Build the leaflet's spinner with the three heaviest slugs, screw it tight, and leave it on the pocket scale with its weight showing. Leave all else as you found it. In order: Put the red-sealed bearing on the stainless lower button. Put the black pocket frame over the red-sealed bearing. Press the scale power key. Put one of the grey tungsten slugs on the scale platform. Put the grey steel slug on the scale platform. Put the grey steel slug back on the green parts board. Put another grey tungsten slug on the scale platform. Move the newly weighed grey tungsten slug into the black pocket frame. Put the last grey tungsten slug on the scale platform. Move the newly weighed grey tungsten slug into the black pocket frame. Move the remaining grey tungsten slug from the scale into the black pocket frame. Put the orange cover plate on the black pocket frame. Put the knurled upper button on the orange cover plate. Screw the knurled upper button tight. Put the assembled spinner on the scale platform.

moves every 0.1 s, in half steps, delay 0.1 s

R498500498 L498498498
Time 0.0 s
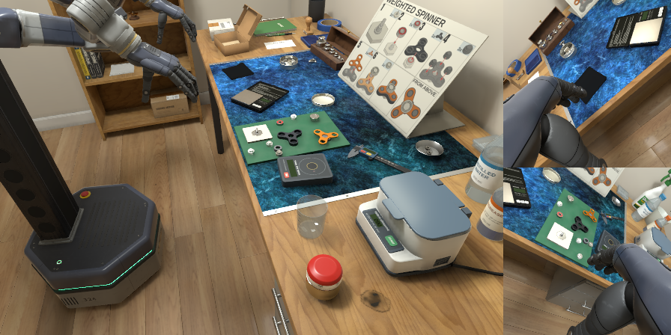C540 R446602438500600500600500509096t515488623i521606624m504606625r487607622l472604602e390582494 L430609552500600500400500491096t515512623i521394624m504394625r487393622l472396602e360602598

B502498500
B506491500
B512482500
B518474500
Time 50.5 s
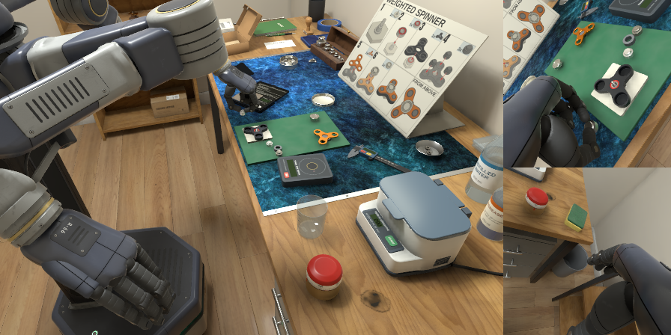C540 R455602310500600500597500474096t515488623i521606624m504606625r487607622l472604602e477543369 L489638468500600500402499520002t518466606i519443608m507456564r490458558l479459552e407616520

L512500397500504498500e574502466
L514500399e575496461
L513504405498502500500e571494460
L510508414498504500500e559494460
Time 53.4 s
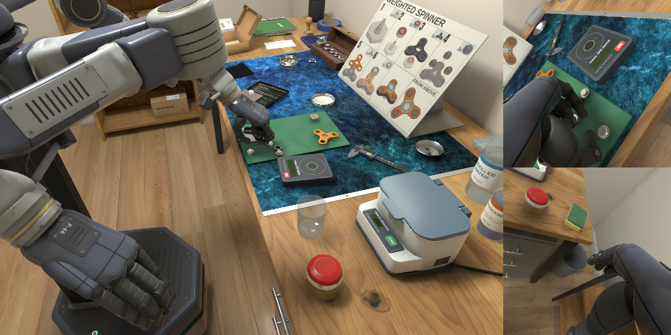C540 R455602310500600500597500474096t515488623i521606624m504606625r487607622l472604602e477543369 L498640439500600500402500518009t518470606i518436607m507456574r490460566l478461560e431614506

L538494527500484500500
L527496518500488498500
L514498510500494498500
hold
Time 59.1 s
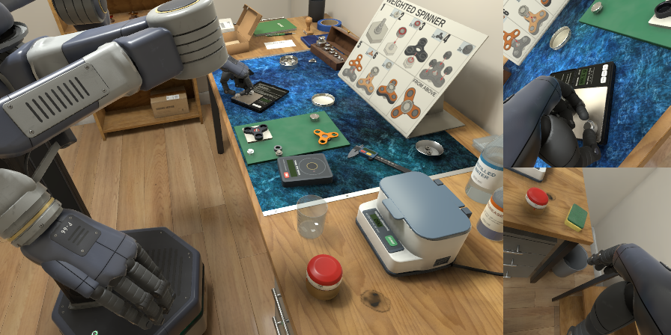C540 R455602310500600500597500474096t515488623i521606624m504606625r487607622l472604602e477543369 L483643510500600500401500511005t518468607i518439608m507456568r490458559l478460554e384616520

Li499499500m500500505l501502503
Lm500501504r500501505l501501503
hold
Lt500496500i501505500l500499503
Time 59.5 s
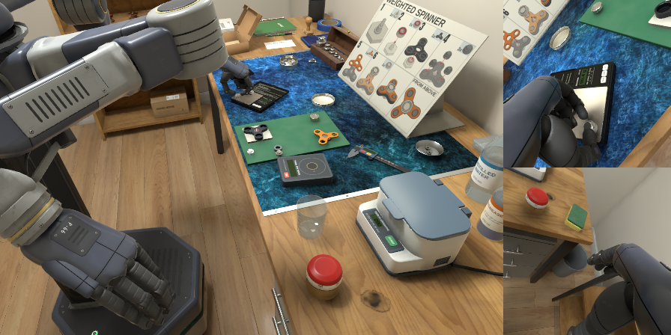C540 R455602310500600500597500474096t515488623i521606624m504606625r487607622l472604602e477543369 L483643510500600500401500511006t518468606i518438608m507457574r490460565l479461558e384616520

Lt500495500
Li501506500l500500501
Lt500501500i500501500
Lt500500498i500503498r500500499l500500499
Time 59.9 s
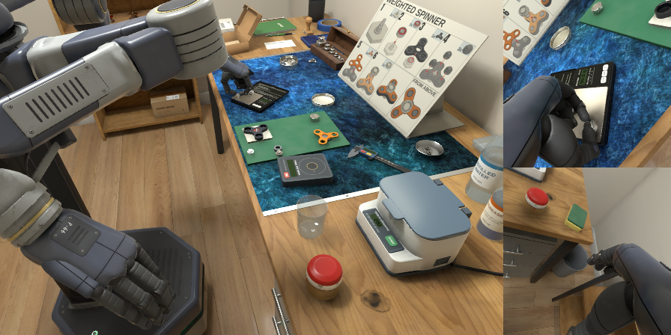C540 R455602310500600500597500474096t515488623i521606624m504606625r487607622l472604602e477543369 L483643510500600500401500511001t517465607i519442609m507457574r490460566l479461560e384616520

Lt501498497i501504497m500500497r500500497l501500497
L498498500
L498494500t501496498i501504498m500500497r500500497l501500497
L498488500m500500497r500500497l500500498
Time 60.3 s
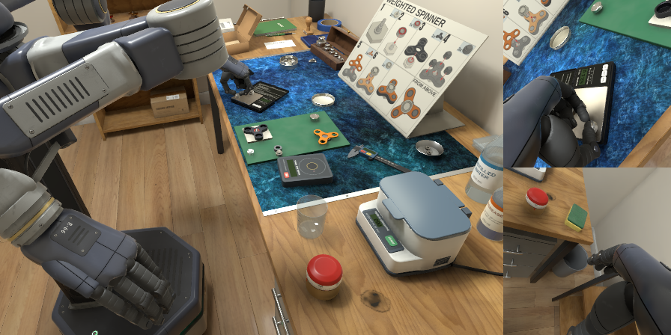C540 R455602310500600500597500474096t515488623i521606624m504606625r487607622l472604602e477543369 L483643510500600500401500511001t518466606i519442608m507457571r491460563l479461556e384616520

L498480498m500500497l500500498
L499478496500502500500m500500497r500500497l500500498
L506482485496514503500
L512486470494524503500m500500497r499499498l500499498
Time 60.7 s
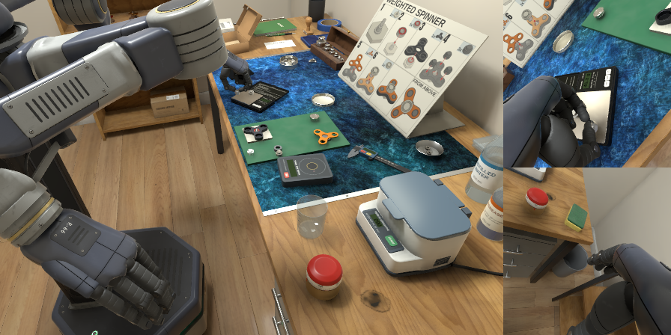C540 R455602310500600500597500474096t515488623i521606624m504606625r487607622l472604602e477543369 L483639508499600499401499515001t518466606i519443608m507457567r491460559l479461554e386614523

L523490448492526503500
L530492427492526503500e558484522
L536494412494526503500t499496499m500499499r500499499l500499499e569484517
L539494406494526503500e578484507
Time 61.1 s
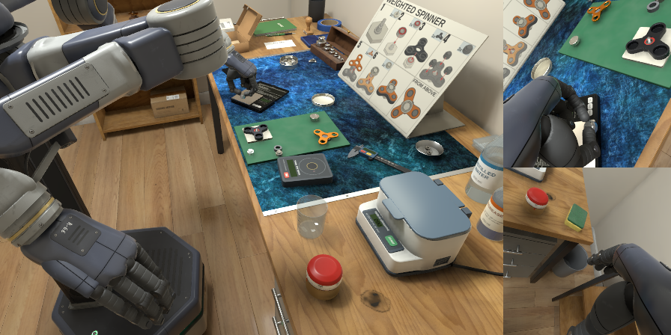C540 R455602311500600500597500474096t515488623i521606624m504606625r487607622l472604602e477543369 L490637493495600495406498535001t518466606i519443608m507456565r490459558l478459553e398610528

L541494403492528503500e585482502
L541496405490532503500
L538496412491532505500
L533496421492528503500
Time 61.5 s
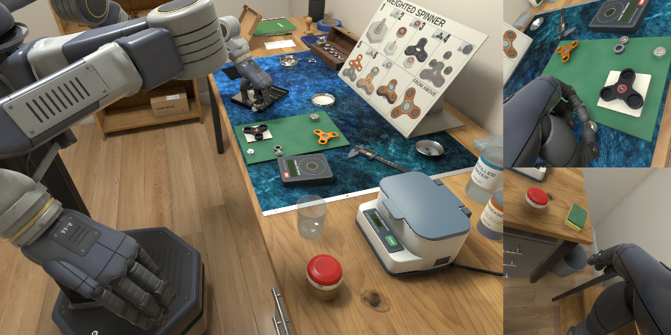C540 R455602310500600500597500474096t515488623i521606624m504606625r487607622l472604602e477543369 L499636472489599490417497556002t517466607i519443608m507456564r490459558l478459552e417606527

L524496440494522501500
L517496459496514501500
L507498479496506501500
L501498494498502500500
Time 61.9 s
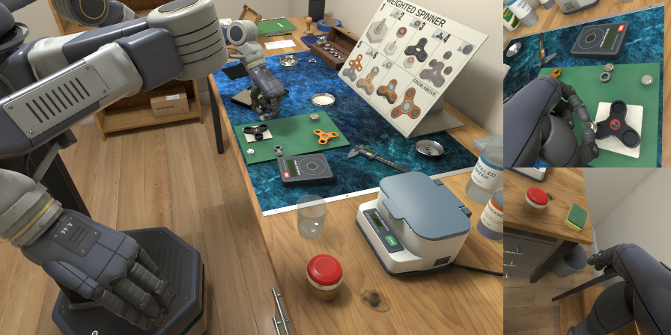C540 R455602310500600500597500474096t515488623i521606624m504606625r487607622l472604602e477543369 L503636462486598488425497566002t517466607i519443608m507456564r490459558l478459552e426604524

L498498502t501496497r500499500
L498498502500500498500
hold
L498502500
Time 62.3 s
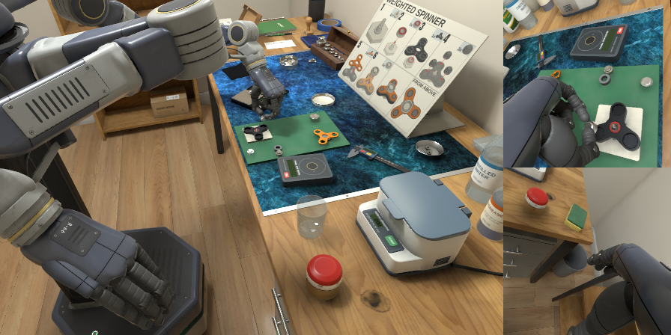C540 R455602310500600500597500474096t515488623i521606624m504606625r487607622l472604602e477543369 L503636462487598488425498566002t518466606i519443608m507456564r490458558l478459552e426604524

L496512501
L494522503
L494520501e494502501
L496516501
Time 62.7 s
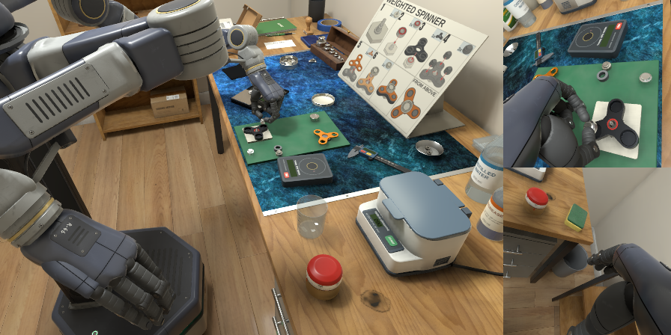C540 R455602310500600500597500474096t515488623i521606624m504606625r487607622l472604602e477543369 L503640462487598488425498566002t518466606i519443608m507456564r490458558l478459552e425605523

L498510500
L498506500
L500504500504500497500
L498504500507500493500
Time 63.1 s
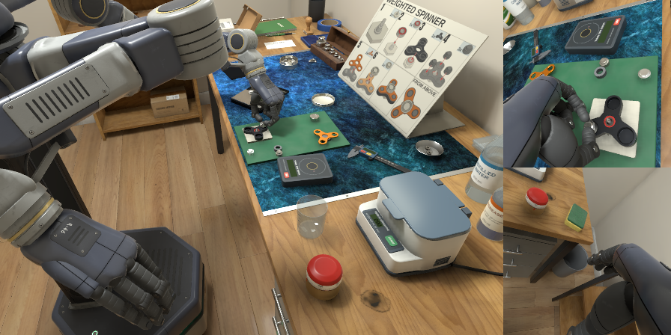C540 R455602310500600500597500474096t515488623i521606624m504606625r487607622l472604602e477543369 L503642462488599489425498566002t518466606i519443608m507456564r490458558l478459552e424606523

L496502499510500486500
L496502499514500484500
L495504497512500486500
L495504497509500491500t500497499i500503498
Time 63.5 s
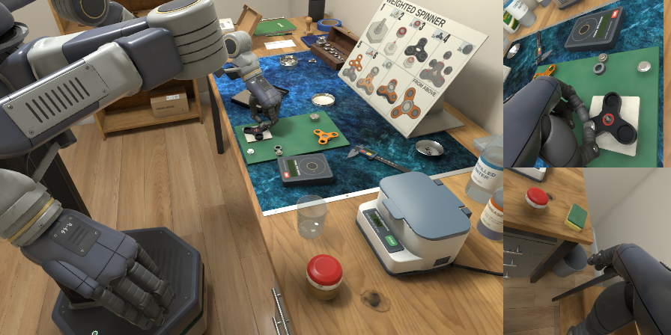C540 R455602310500600500597500474096t515488623i521606624m504606625r487607622l472604602e477543369 L503643462498600498425500566002t518466606i519443608m507456564r490458558l478459552e422607523

Lt500499500i500501500
L498500500t500501500i500499500
Lt500503500i500498500
Li500497500
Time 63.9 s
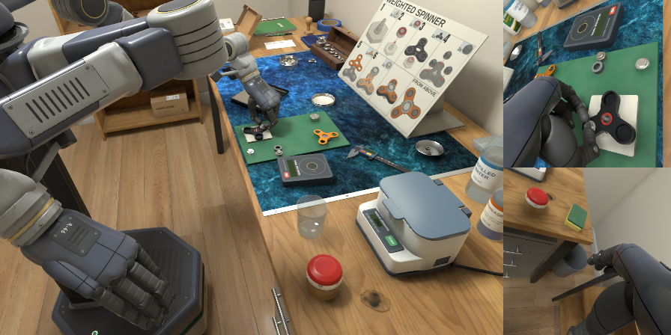C540 R455602310500600500597500474096t515488623i521606624m504606625r487607622l472604602e477543369 L503643462499600500425500566003t518467606i519442608m507456564r490458558l478459552e421608523

Lt500501500i500496500m500501504r500502503l500501503
Lm500500506r500503504
Lm500500506r500501506
Lm499500505l500500502
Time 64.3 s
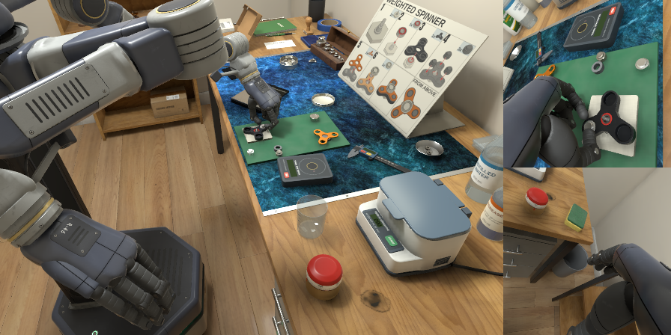C540 R455602310500600500597500474096t515488623i521606624m504606625r487607622l472604602e477543369 L503643462499600500425500566006t518468606i519438608m507456570r490460562l478460555e421608523

Li499500500m499500504r500499503
Lr500500502l500500502
L498498500r500500502
L498494500l500500502
L498486500
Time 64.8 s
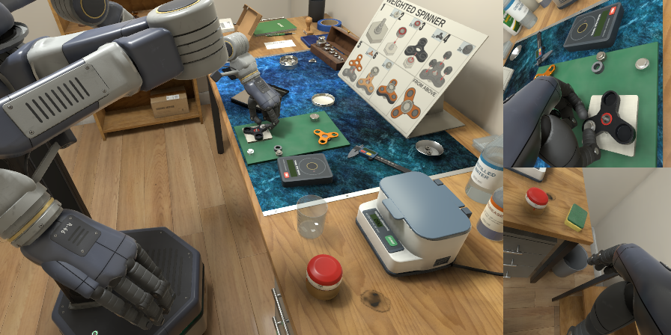C540 R455602310500600500597500474096t515488623i521606624m504606625r487607622l472604602e477543369 L503643462499600500425500566006t518468606i518438608m506456574r490460566l478460557e421608523

L498480500l501501502
L500476498500498498500t500503500i500498499
L506484483500488498500
L509494466500478500500i500499500
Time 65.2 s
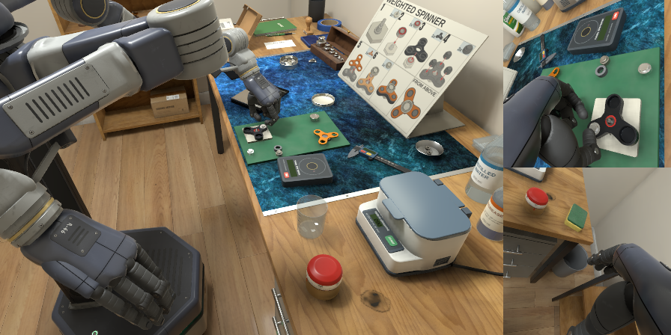C540 R455602310500600500597500474096t515488623i521606624m504606625r487607622l472604602e477543369 L503639462500600500423500564008t518469606i518437608m506456574r490459566l479461559e423607523

L512500456500472500500
L512500454500468500500
L512500454500466500500e534504469
L514500454500468498500
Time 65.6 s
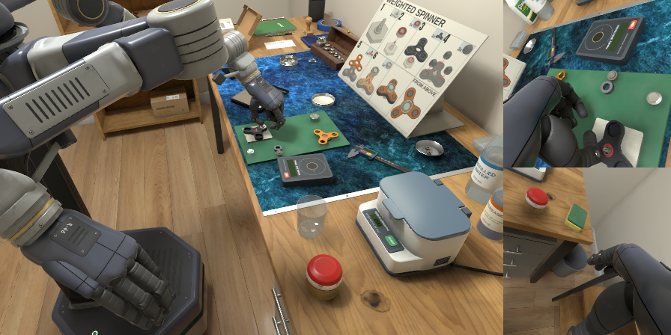C540 R455602310500600500597500474096t515488623i521606624m504606625r487607622l472604602e477543369 L506639452499600500411500546010t518471606i518436608m506456574r490459566l479461559e430608516

L514500454500468498500
L514500454500468500500
L514500454500468500500
L512500456502468500500
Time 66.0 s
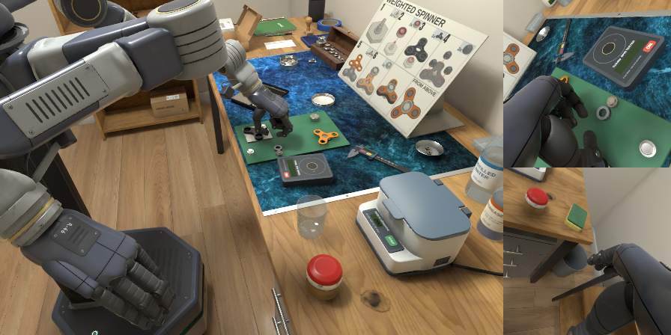C540 R455602310500600500597500474096t515488623i521606624m504606625r487607622l472604602e477543369 L510639442500600500403500522010t518471606i518436608m506456574r490459566l479461559e438609507

L511498460500470500500
L509498466500476498500
L503500481500488498500
hold
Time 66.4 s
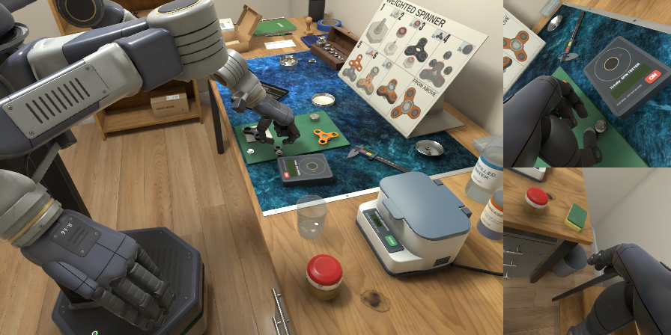C540 R455602310500600500597500474096t515488623i521606624m504606625r487607622l472604602e477543369 L512640433500600500400500503010t518471606i518436608m506456574r490459566l479461559e443608498

L498498502500500500500
hold
L498500500t500498501i500502500
L498512500t500498500i500503499r500500499e499498504
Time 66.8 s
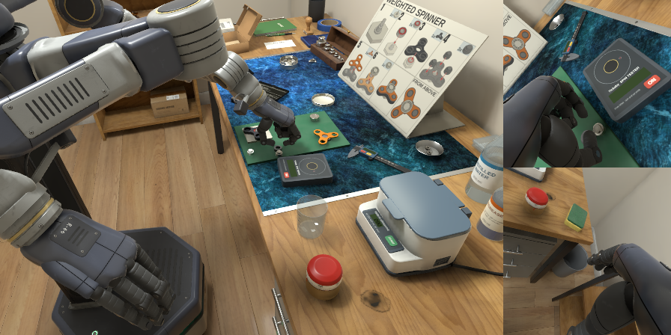C540 R455602310500600500597500474096t515488623i521606624m504606625r487607622l472604602e477543369 L512640433500600500400500502010t518471606i518436608m506456574r490459566l479461559e444608498

L498522502t500498500i500502500r500501500
L500522502t500498499i500502499r500500499
L498516502t500499500i500500501r500500501
L498512500i500499500
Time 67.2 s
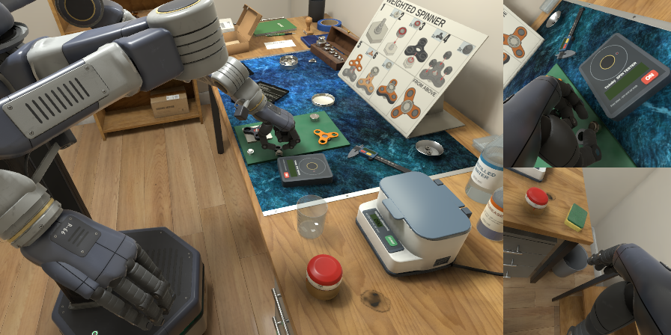C540 R455602310500600500597500474096t515488623i521606624m504606625r487607622l472604602e477543369 L512644433500600500400500502006t518468606i518438608m506456574r490460566l479461559e442609499

L498508502i500499500
Li500500499
L498500502i500501500
L498500500t500496500i500504500
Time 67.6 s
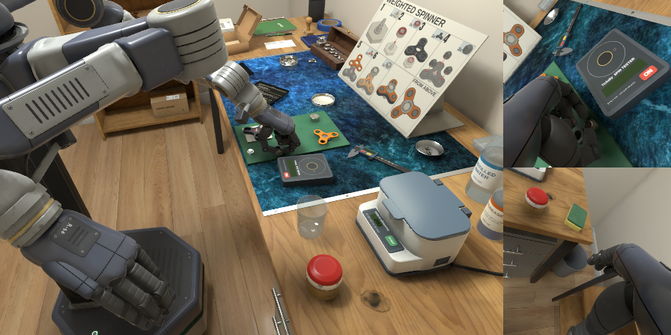C540 R455602310500600500597500474096t515488623i521606624m504606625r487607622l472604602e477543369 L512645434500600500400500502006t518468606i518437608m506456574r490460567l479461559e442609499

Li500505500
Lt500496500i501505500
Lt500503500i501505500
Lt500502499i500501499r500500499
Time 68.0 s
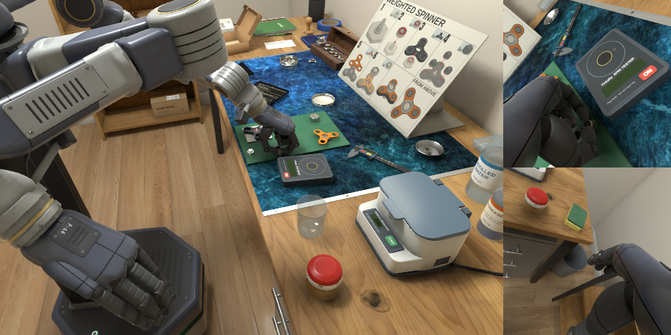C540 R455602310500600500597500474096t515488623i521606624m504606625r487607622l472604602e477543369 L512646433500600500400500502001t518465607i519442608m506456574r490460567l479461559e442609499

Lt500499498i500502498m500500499r500500498l500500499
Lt500496498i500503498m500500497r500500497l501500497
Lr500500497
Lm500500497r500500497l501500497
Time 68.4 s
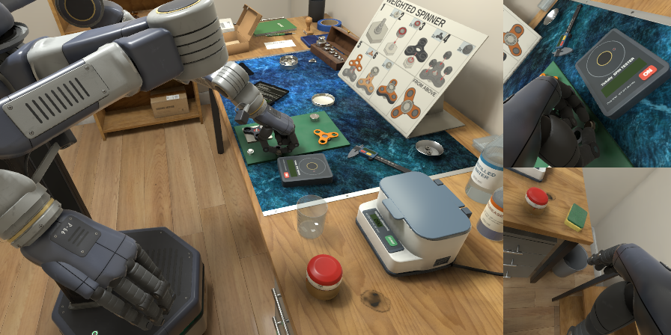C540 R455602310500600500597500474096t515488623i521606624m504606625r487607622l472604602e477543369 L512646433500600500400500502002t517466606i518443608m506456571r490460564l479461557e442609499

Lt500498499i500503499m500500497r500500497
Li500502499m500500497l500499498
Lr500499498
hold
hold
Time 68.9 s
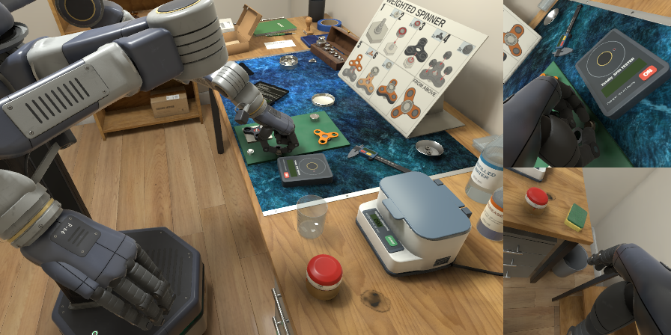C540 R455602310500600500597500474096t515488623i521606624m504606625r487607622l472604602e477543369 L512646433500600500400500502002t517466606i518443608m506456568r491459560l479460554e442609499

L498500502
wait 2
L498494502
L498488502
L498480502
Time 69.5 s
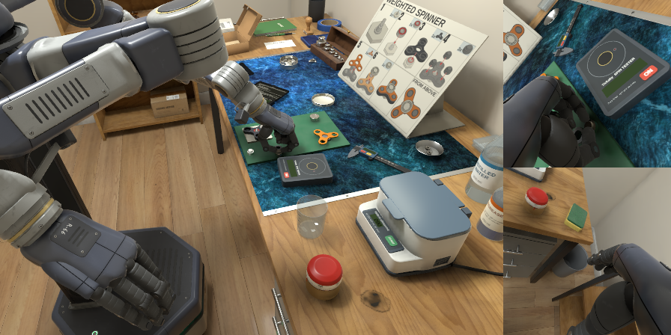C540 R455602310500600500597500474096t515488623i521606624m504606625r487607622l472604602e477543369 L512645434500600500400500502002t517466606i518443608m506456568r491459560l479460554e442609499

L496476503
L494474515
L489476534
L478480558e471506540
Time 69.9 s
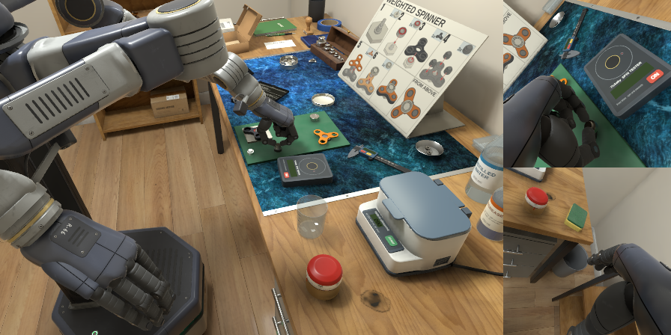C540 R455602310500600500597500474096t515488623i521606624m504606625r487607622l472604602e477543369 L511639437500600500400500502002t517466606i518443608m506456568r491459560l479460554e441609501

L471488579e453512551
L467494593e435518553
L463498600e424520549
L464498602e421518543
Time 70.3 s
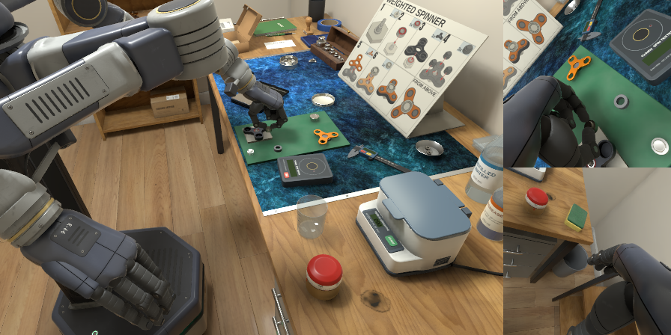C540 R455602310500600500597500474096t515488623i521606624m504606625r487607622l472604602e477543369 L504638457500600500400500502002t517466606i518443608m506456568r491459560l479460554e427612513

L463498600t500497499i500503498e420514537
L465500600i501504498m500500499e422510531
L465500600r499499499l500500499e423506527
L464498602i500503499e424502523
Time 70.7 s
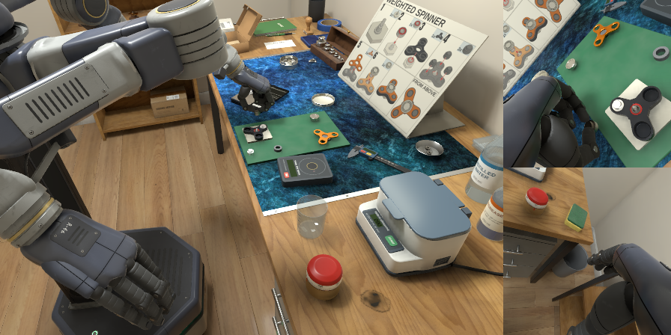C540 R455602310500600500597500474096t515488623i521606624m504606625r487607622l472604602e477543369 L497638479500600500400500502002t517466606i519443608m506456567r490459560l479460554e409615520

L463500600t500497499i500502499e428498518
L467500593m500500501r500500501l500500501e437496515
L470502587e447494511
L475506568e458494506
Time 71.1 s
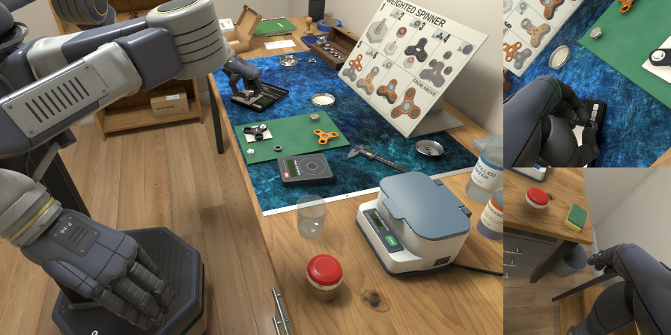C540 R455602310500600500597500474096t515488623i521606624m504606625r487607622l472604602e477543369 L490638500500600500400500502002t517466607i518443608m506456567r490459560l478460554e394615523

L482510547e472496502
L491514523
L497518506
L498516500
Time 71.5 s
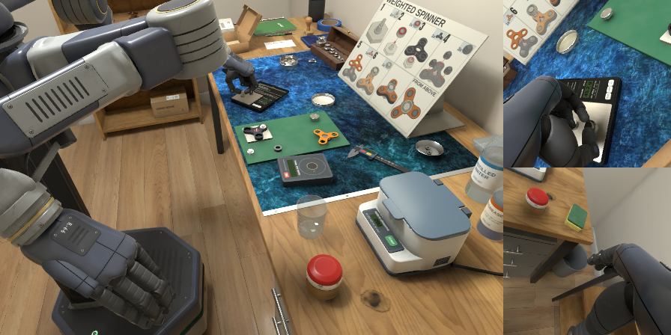C540 R455602310500600500597500474096t515488623i521606624m504606625r487607622l472604602e477543369 L487642506500600500400500502001t517466607i518443608m506456568r490459560l478460555e389615522

L498510498t500498499
L498506498t500499500i500501500
Lt500501500i500499500
Lt500503500i500498500
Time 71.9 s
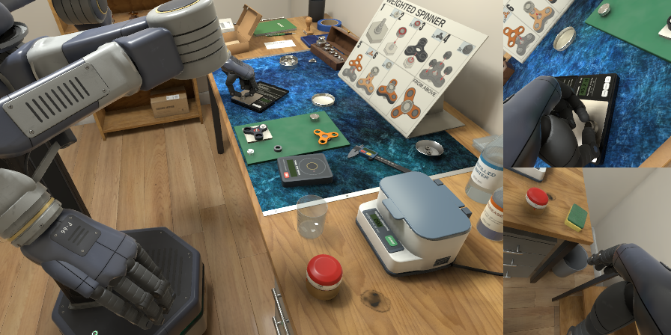C540 R455602310500600500597500474096t515488623i521606624m504606625r487607622l472604602e477543369 L487643506500600500400500502002t517466607i518443608m506456568r490459560l478460555e388616521

Li500497500
Lt500501500i499496500m500500502r500500502l500500502
hold
Lm500500502r500500502
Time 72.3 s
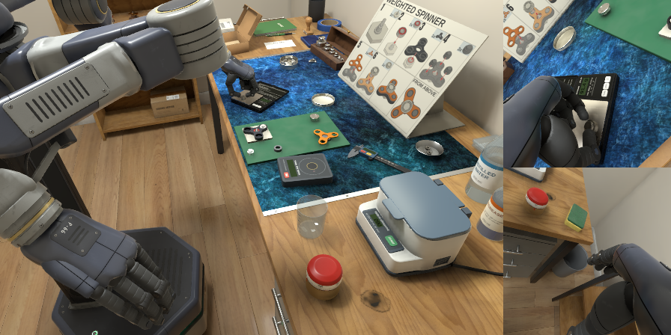C540 R455602310500600500597500474096t515488623i521606624m504606625r487607622l472604602e477543369 L487643506500600500400500502006t517468607i518438608m506456569r490459562l478460556e388616521

Lm500500502r500500502l500500502
Lm500500502r500500502
Lm500500502r500500502
Lm500500502l501500501
Lm500500502r500501501
L496498499t500496500i500505500m500500502r500501501l501501501
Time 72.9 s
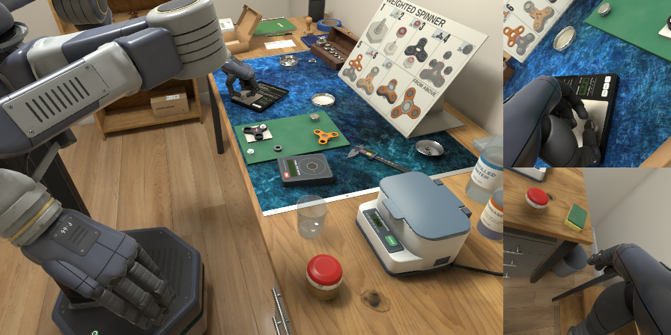C540 R455602310500600500597500474096t515488623i521606624m504606625r487607622l472604602e477543369 L487643506500600500400500502006t517468607i518438608m506457573r490459565l478460559e388616521

Li501505500m500500502r500501501
Li501505500
Lt501498500i501506500
Lt500501499i500502499
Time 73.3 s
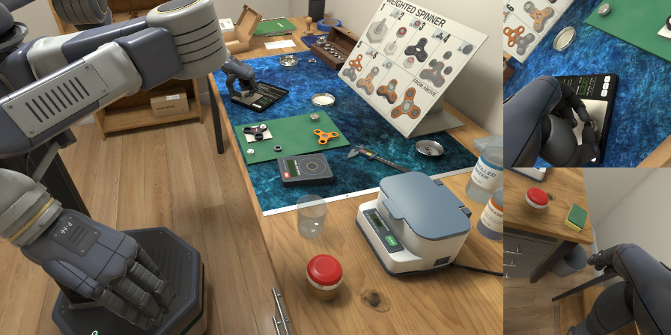C540 R455602310500600500597500474096t515488623i521606624m504606625r487607622l472604602e477543369 L487643506500600500400500502001t517465607i519442609m506457574r490460566l479461559e388616521

Lt501498497i501504497m500500497r500500497l500500498
hold
L500494500t501495498i501504498m500500497r500500497l501500497
L500488500m500500497r500500497
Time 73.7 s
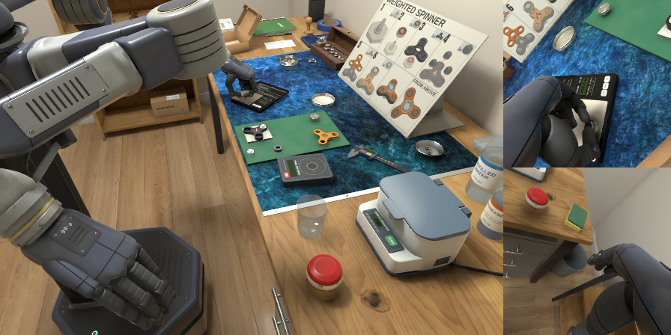C540 R455602310500600500597500474096t515488623i521606624m504606625r487607622l472604602e477543369 L487643506500600500400500502001t518466606i519443608m506457571r490460563l479461557e388616521

L500480500m500500497l501499498
L499478496m500500497r500500497l500500498
L502480484504500499500
L506486467506500501500t500496498m500500497r500499498l500499498
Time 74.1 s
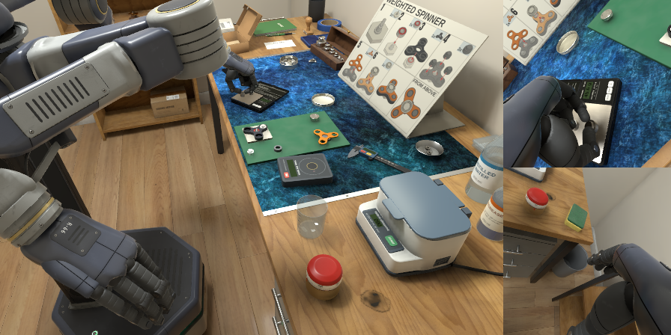C540 R455602311500600500597500474096t515488623i521606624m504606625r487607622l472604602e477543369 L488639505500600501400500502001t518466606i519443608m506457568r490460560l479461554e390615523

L511490446506500501500
L514492429506500501500e551498501
L518494415506500501500m500499498r499499499l500499499
L520496408506500501500
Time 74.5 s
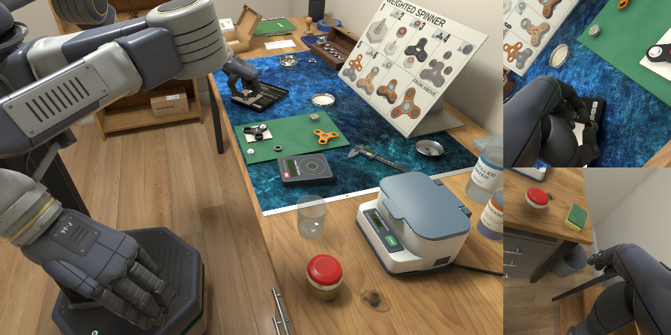C540 R455602310500600500597500474096t515488623i521606624m504606625r487607622l472604602e477543369 L491637490499600506400498502001t518466606i519443608m506456565r490459559l479459553e401615522

L519496406506500501500
L519496406508500501500e586492478
L519494406508500501500e589486475
L518496409508500501500e588484466
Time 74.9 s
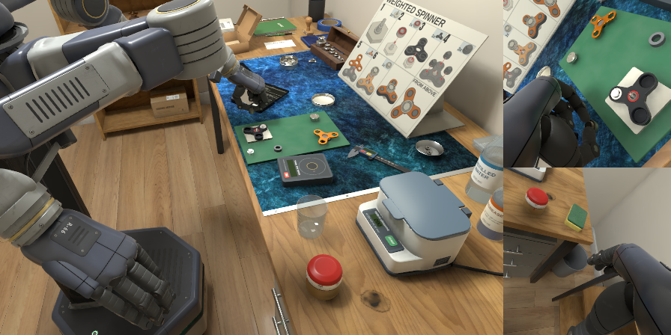C540 R455602310500600500597500474096t515488623i521606624m504606625r487607622l472604602e477543369 L496637470497599512400497502002t518466606i519443608m506456564r490458558l478458552e420613517

L515496417506500501500e577484461
L512496428504500501500e565484461
L510496444504500499500
L507498463
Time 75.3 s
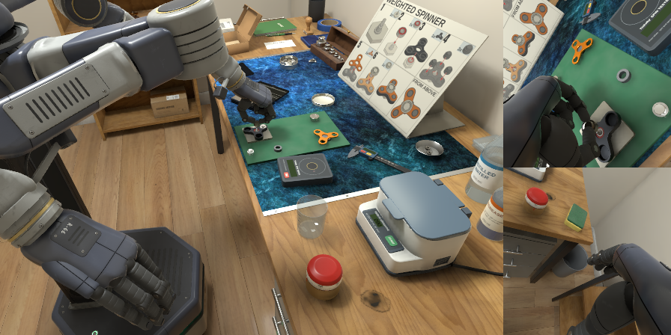C540 R455602310500600500597500474096t515488623i521606624m504606625r487607622l472604602e477543369 L499636454496599516400496501002t518466606i519443608m506456564r490458558l478458552e434610509

L501498482
L499498496500502500500
hold
L498500502500500500500
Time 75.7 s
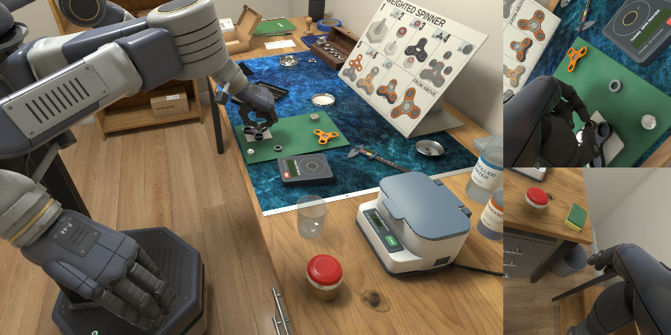C540 R455602310500600500597500474096t515488623i521606624m504606625r487607622l472604602e477543369 L500636451496599517400496502002t518466606i519443608m506456564r490458558l478458552e436610507

L496502501
L496512503
L497520505
L497522505
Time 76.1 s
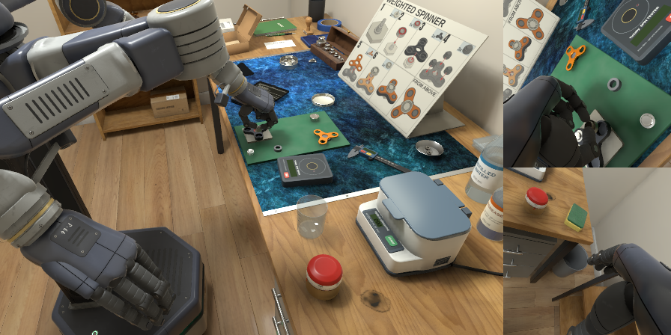C540 R455602310500600500597500474096t515488623i521606624m504606625r487607622l472604602e477543369 L499639452496599517400496502002t518466606i519443608m506456564r490458558l478458552e435611507

L496516503
L498510500
L498506498
L498504498496500499500
